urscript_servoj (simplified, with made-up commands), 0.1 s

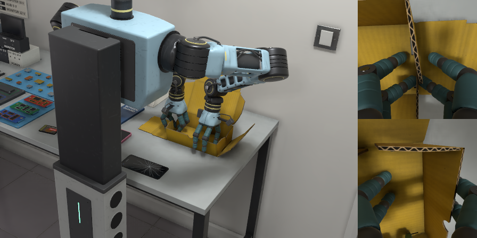R joints 80 36 -122 103 -95 60 65, 345 -149 28, -21 -1 -98, -98 -4 21, 72, tips 19 -44 131, 19 44 131, -19 47 131, -19 -44 131. L joints 35 15 -70 91 -143 91 158, 376 10 21, 0 0 -100, -4 100 0, 29, tips 18 23 131, 19 -22 131, -19 -7 125, -19 8 125. Torso joints 791. Base. Camera -972 -872 986, 73 47 -50, 56 -83 5
right: servoj([1.4022, 0.6254, -2.1371, 1.7906, -1.6640, 1.0431, 1.1428])
right: rq_move(92)
right: set_thumb([0.019, -0.044, 0.131])
right: set_index([0.019, 0.044, 0.131])
right: set_middle([-0.019, 0.047, 0.131])
right: set_ring([-0.019, -0.044, 0.131])
left: servoj([0.6024, 0.2573, -1.2159, 1.5870, -2.4984, 1.5806, 2.7564])
left: rq_move(189)
left: set_thumb([0.018, 0.023, 0.131])
left: set_index([0.019, -0.022, 0.131])
left: set_middle([-0.019, -0.007, 0.125])
left: set_ring([-0.019, 0.008, 0.125])
set_torso([0.791])
set_base([0.000, 0.000, 0.0000])

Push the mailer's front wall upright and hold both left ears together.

right: servoj([1.3797, 0.6083, -2.1390, 1.7553, -1.6676, 1.0288, 1.1318])
right: set_index([0.019, 0.044, 0.132])
right: set_middle([-0.019, 0.048, 0.131])
right: set_ring([-0.019, -0.045, 0.132])
left: servoj([0.5998, 0.2569, -1.2168, 1.5802, -2.4980, 1.5741, 2.7533])
left: rq_move(191)
left: set_thumb([0.019, 0.023, 0.131])
left: set_middle([-0.019, 0.000, 0.121])
left: set_ring([-0.019, 0.000, 0.122])
set_base([0.000, 0.000, 0.0003])
